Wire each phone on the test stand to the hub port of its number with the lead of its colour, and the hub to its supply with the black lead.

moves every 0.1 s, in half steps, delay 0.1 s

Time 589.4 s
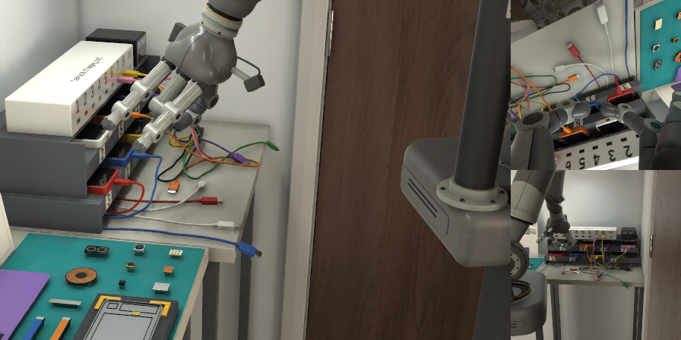C523 R479611543466594505438481424015t500480657i530625657m500518660r470625657e586494555

R569508497469596484500
R560510502472598489500
R553516502478598490500
R546518502484598493500
R537520503491590494500
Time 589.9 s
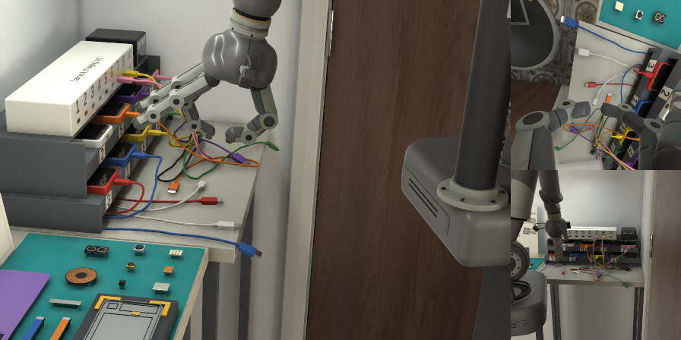C523 R496614543480598507403480510015t500480657i530625657m500518660r470625657e590489543

R528518504497582492500
R521522503501582487500
R517526504503586482500
R512528504503586482500e437526528
R507530507501582483500
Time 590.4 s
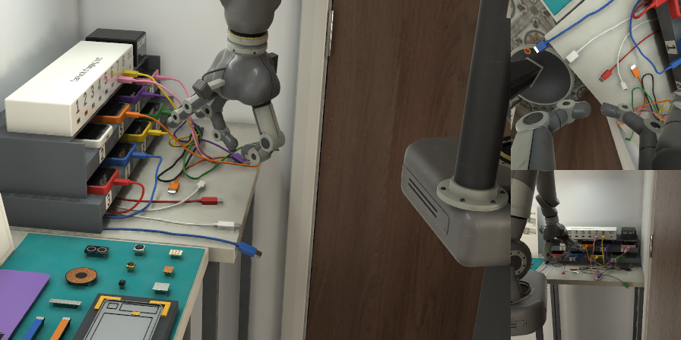C523 R502621544502599515440490579015t500480657i530625657m500518660r470625657e579493544

R504532507500576486500
R500532504500566488500
R499528503499556491500
R499522503499544494500
R499516503498528497500
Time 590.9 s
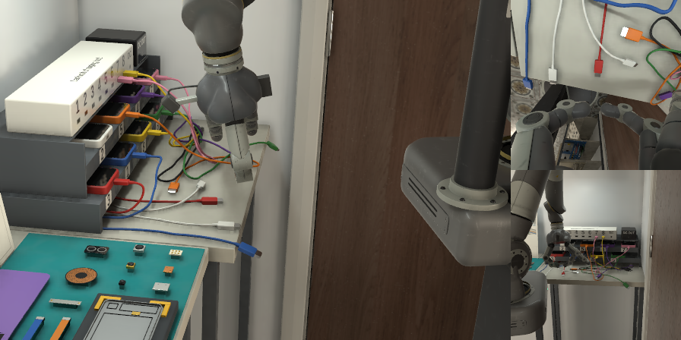C523 R503629546520598507495494600015t500480657i530625657m500518660r470625657e566500550

R498508501499512498500
R500502500
hold
hold
hold
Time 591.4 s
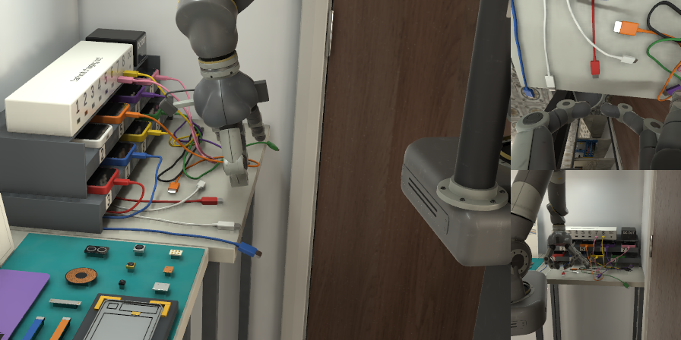C523 R503630546521598505500495600015t500480657i530625657m500518660r470625657e565501550

R492498479493496500500
R483496458485490498500
R478496446479486497500
R477500441477486493500
R479510452481490496500
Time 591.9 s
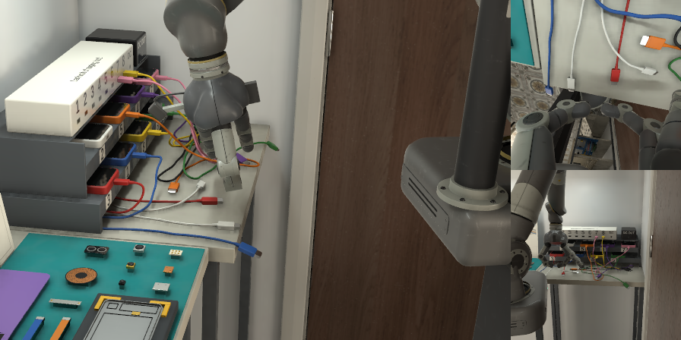C523 R499629534524597494491509599015t500480657i530625657m500518660r470625657e561504553

R485520465486492497500
R494524483
R500522496
R502512499
R503504501
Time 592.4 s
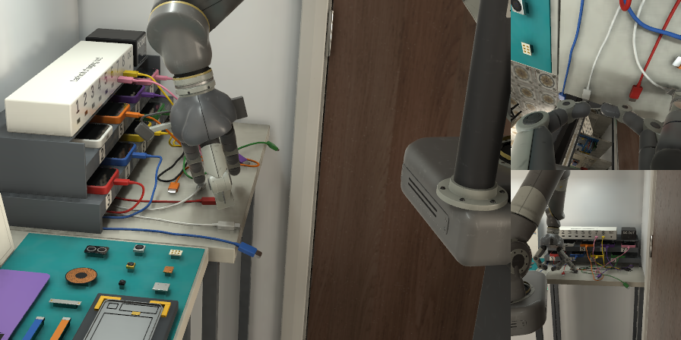C523 R497634529526596489488515598015t500480657i530625657m500518660r470625657e556509555

R509500499
R518500498
R527500497
R531500497
R533500496i500499501e521488503
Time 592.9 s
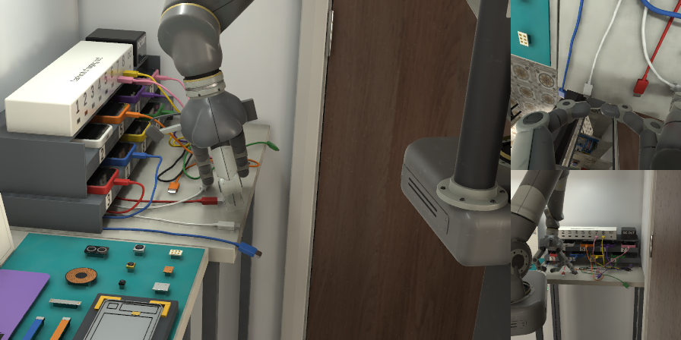C523 R502635529526596489488515598015t500480657i530625657m500518660r470625657e559506554

R535498492
R533498493
R529500494
R521500496
R516496499i500500499
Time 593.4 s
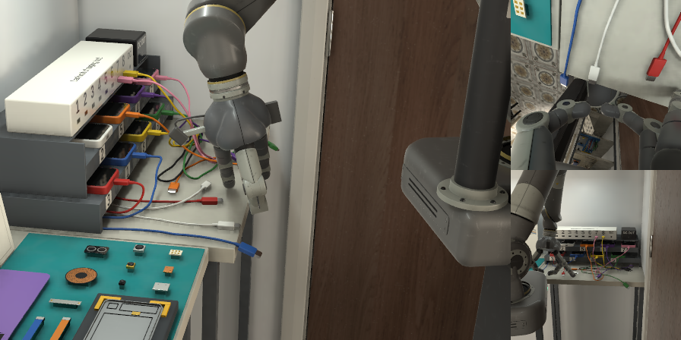C523 R510634527526596489488515598015t500480657i530624657m500518660r470625657e564503554

R509480504
R501464513503498501500i500501499
R494474539508494502500
R488492564512492504500
R486504580515490505500
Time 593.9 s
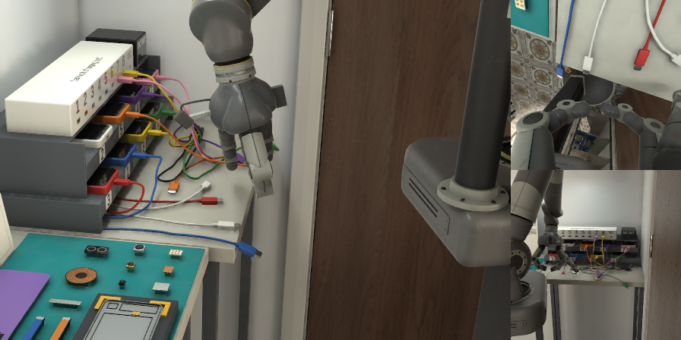C523 R510629536524597495484509598015t500480657i530625656m500518660r470625657e569500552

R485504582515488505500
R486504572515490505500
R489504561512492504500
R493502545509494504500
R495502534509496504500
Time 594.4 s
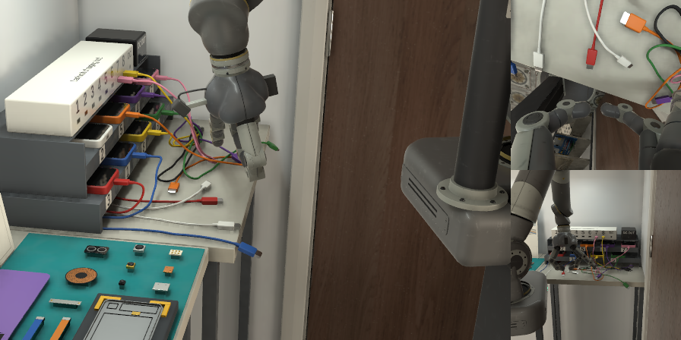C523 R506630554520598507476498597015t500480657i530625657m500518660r470625657e569500553

R497500518
hold
hold
hold
R493500481496502498500
R486498459493504497500
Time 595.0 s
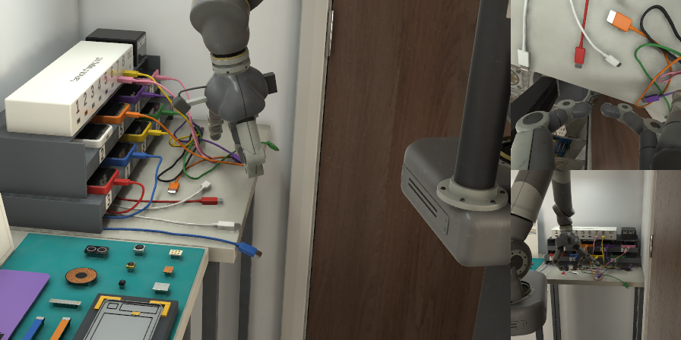C523 R506630556519598510475495597015t500480657i530625657m500518660r470625657e568500553

R478498443491506496500e479514508
R476496435488508496500
R473498430485510495500
R471498424485510495500
R474498429487508494500
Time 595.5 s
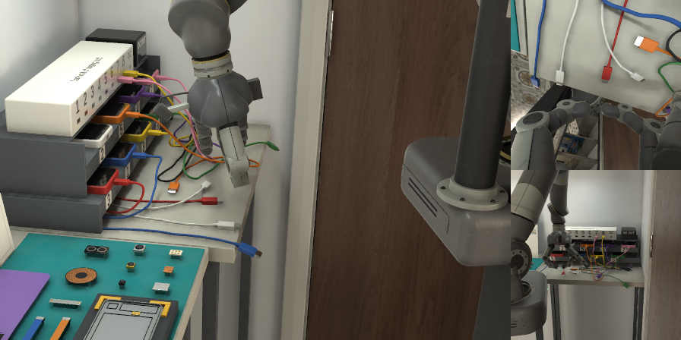C523 R499630539524597498482506598015t500480657i530625657m500518660r470625657e561505554

R478500438488508496500
R484512456490506499500
R493524474493504500500
R497526488
R499522498
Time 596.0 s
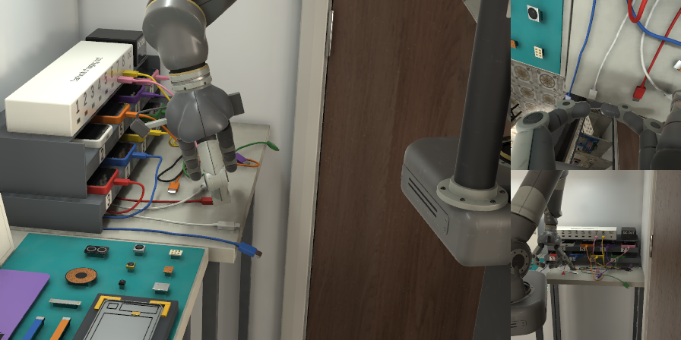C523 R495633526526596489488515598015t500480657i530625657m500518660r470625657e555510555

R500512500
R503504501
R508500502
R515498502
R523498502
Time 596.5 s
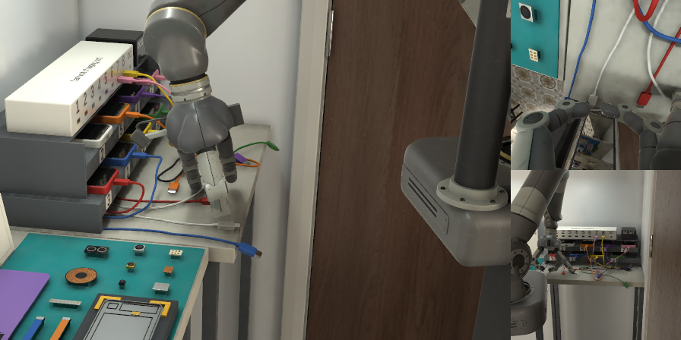C523 R496635526526596488488515598015t500480657i530625657m500518660r470625657e555509555

R525500503
R527500502
R527500502
R527500502
R524500501
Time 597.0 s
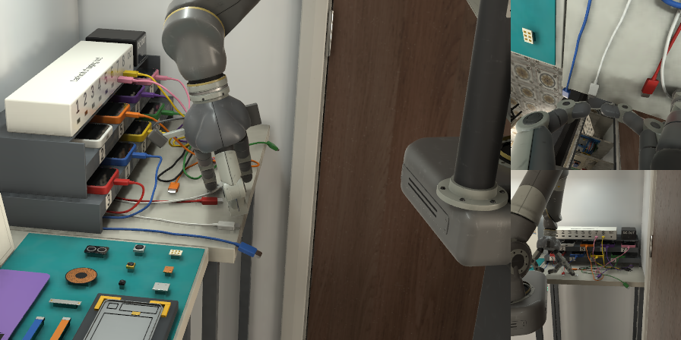C523 R503635527526596488488515598015t500480657i530625657m500518660r470625657e560506555

R520498502
R515496502
R504480507502498499500
R495464515503496501500
R495472541508492502500
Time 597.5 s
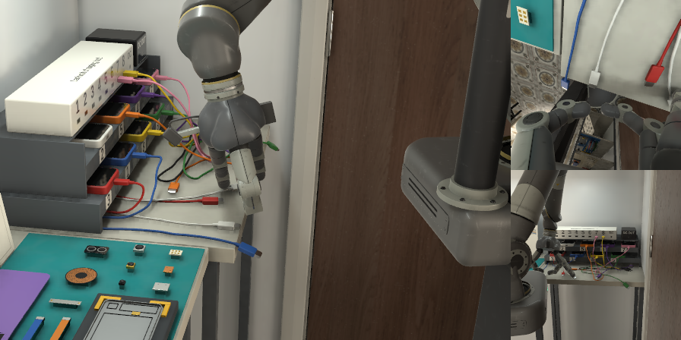C523 R507632528526596489487514598015t500480657i530625657m500518660r470625657e564503553

R500492571512486504500e515494505
R500500587515482505500e515496509
R501502589516482507500
R501500577515484505500
R499500567512488504500
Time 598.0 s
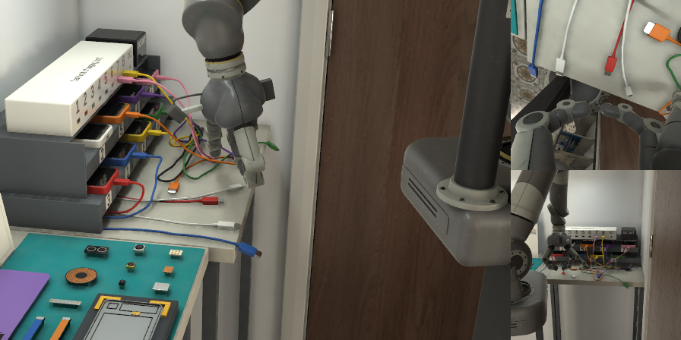C523 R506630548521598504473502596015t500480657i530625657m500518660r470625657e568501554

R500502552510490505500
R502500537508492505500
R502500518
R501500506
hold
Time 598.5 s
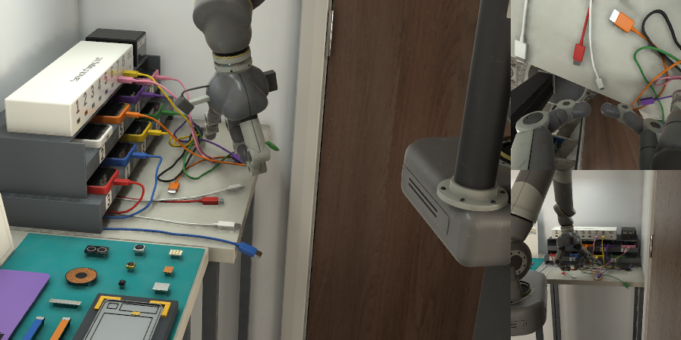C523 R506631559518598511466495594015t500480657i530625657m500518660r470625657e570500555

hold
hold
R505502492500484500500
R508504486500470500500
R504508481500462500500
R498512482500458500500
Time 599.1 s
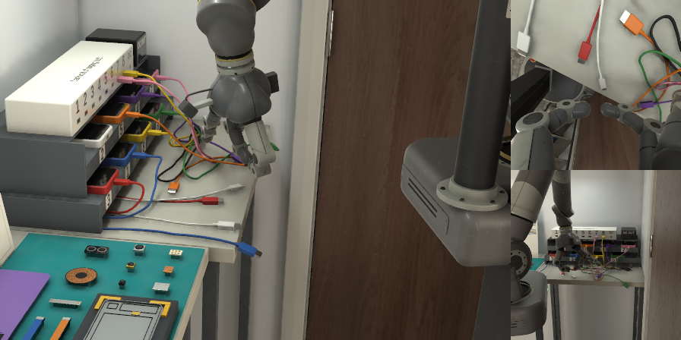C523 R507631557516598514453495588015t500480657i530625657m500518660r470625657e571499553

R480518494500468500500
R464520503500484500500
R460520508500492500500
R467518507
R482520504501498502500
